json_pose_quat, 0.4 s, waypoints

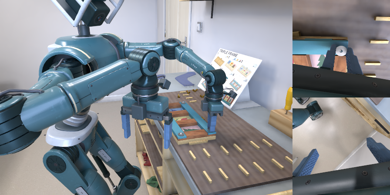R 299 -331 194, 0 0 -100, 94 -34 0, 110. L 528 -18 66, 0 0 -100, 12 -99 1, 24. Base. Camera 368 -844 515, -12 92 -36, 99 12 -2
{"right": {"position": [0.299, -0.331, 0.194], "rotation": [0.002, -0.820, -0.573, -0.001], "gripper": 0.110}, "left": {"position": [0.528, -0.018, 0.066], "rotation": [0.003, 0.998, 0.061, 0.002], "gripper": 0.024}, "base": [0.000, 0.000, 0.000]}

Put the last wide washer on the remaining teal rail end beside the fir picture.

{"right": {"position": [0.300, -0.331, 0.194]}, "left": {"position": [0.528, -0.017, 0.058], "rotation": [0.002, 0.998, 0.061, 0.002], "gripper": 0.021}}
